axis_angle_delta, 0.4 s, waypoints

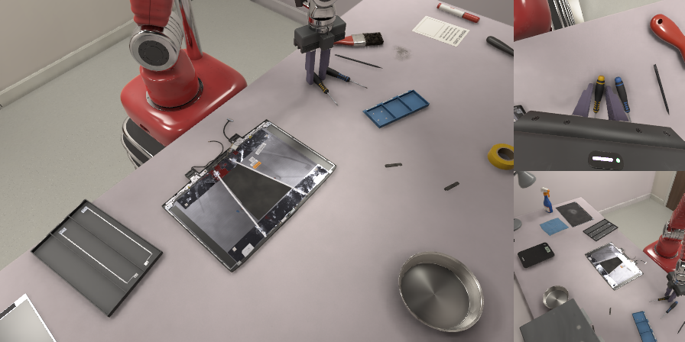R 336 287 15, 0 0 -100, 39 92 0, 30. Camera 797 -412 720, -43 39 -82, 74 67 -6

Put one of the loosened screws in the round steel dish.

position: 0.0 -0.8 3.1; rotation: -0.10 0.36 0.93 2.4; gripper: 0.9
